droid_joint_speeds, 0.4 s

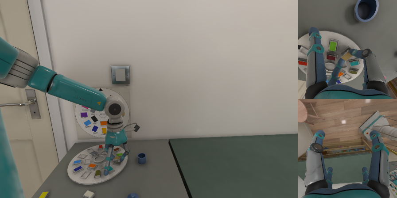R joints 49 95 -27 110 -74 105 123, 360 -454 404, 0 0 -100, 0 100 0, 126, tips 0 -73 123, 72 0 123, 0 72 123, -72 0 123. L joints 20 75 -49 95 -107 63 -33, 351 503 35, 0 1 -100, 56 -83 -1, 22, tips 0 17 123, 83 0 119, 0 -18 123, -81 0 120. Torso joints 554. Base. Head 49 15. Camera 138 70 398, 64 73 -25, 75 -66 0

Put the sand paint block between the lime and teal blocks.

[0.00, 0.00, 0.00, 0.00, 0.00, 0.00, 0.00, 0.00, 0.000, 0.000, 0.000, 0.000, 0.000, 0.000, 0.000, 0.000, 0.000, 0.000, 0.000, 0.000, -0.02, -0.01, 0.00, -0.01, 0.00, -0.04, -0.01, 0.94, 0.000, 0.000, 0.000, 0.000, 0.000, 0.000, 0.000, 0.000, 0.000, 0.008, 0.000, 0.005, 0.000, 0.000, 0.000, 0.000, 0.00, 0.00]
